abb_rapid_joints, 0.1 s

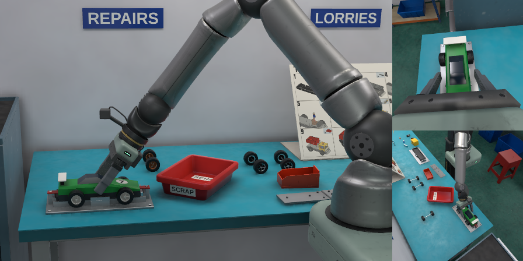R joints 51 40 14 105 64 17 78, 563 -332 54, 60 0 -80, 0 -100 0, 80. Torso joints 484. Base. Camera 602 1069 562, -18 -95 -26, -98 19 2
MoveAbsJ [51.0,40.4,13.7,104.7,63.6,16.8,78.3], vmax, fine, tool0;
g_MoveTo 80.0;
Set_torso [483.9];
Set_base [0.0,0.0,0.0];

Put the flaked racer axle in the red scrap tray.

MoveAbsJ [48.9,38.6,10.9,104.6,61.4,19.3,81.5], vmax, fine, tool0;
